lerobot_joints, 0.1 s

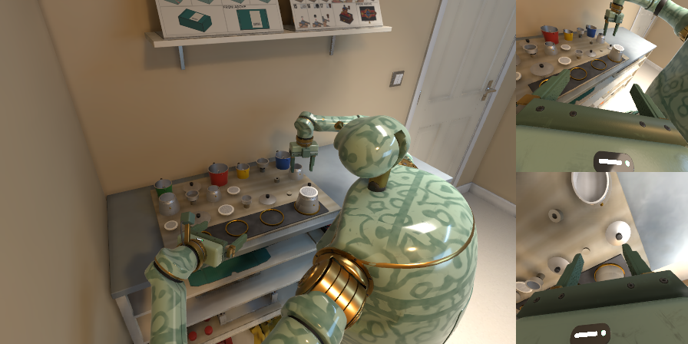R joints 112 71 -99 105 -121 111 -135, 462 -389 980, -1 1 -100, -73 -68 0, 71. L joints 36 78 -22 128 -57 55 -69, 401 181 1090, 16 -94 -32, -98 -17 2, 110. Torso joints 279. Base. Camera -4 592 1637, 49 -69 -53, -81 -58 0
{"right_j1.pos": 112.0, "right_j2.pos": 71.1, "right_j3.pos": -99.4, "right_j4.pos": 105.2, "right_j5.pos": -121.0, "right_j6.pos": 110.9, "right_j7.pos": -134.9, "right_grip.pos": 65, "left_j1.pos": 36.4, "left_j2.pos": 78.5, "left_j3.pos": -21.5, "left_j4.pos": 128.2, "left_j5.pos": -57.1, "left_j6.pos": 55.3, "left_j7.pos": -68.5, "left_grip.pos": 100, "t1.pos": 279.4, "forward.pos": 0.0, "left.pos": 0.0, "turn_left.pos": 0.0}

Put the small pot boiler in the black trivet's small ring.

{"right_j1.pos": 110.8, "right_j2.pos": 68.7, "right_j3.pos": -100.3, "right_j4.pos": 93.8, "right_j5.pos": -120.9, "right_j6.pos": 108.9, "right_j7.pos": -143.0, "right_grip.pos": 65, "left_j1.pos": 36.5, "left_j2.pos": 78.4, "left_j3.pos": -21.6, "left_j4.pos": 128.1, "left_j5.pos": -57.1, "left_j6.pos": 55.3, "left_j7.pos": -68.6, "left_grip.pos": 100, "t1.pos": 279.4, "forward.pos": 0.0, "left.pos": 0.0, "turn_left.pos": 0.0}
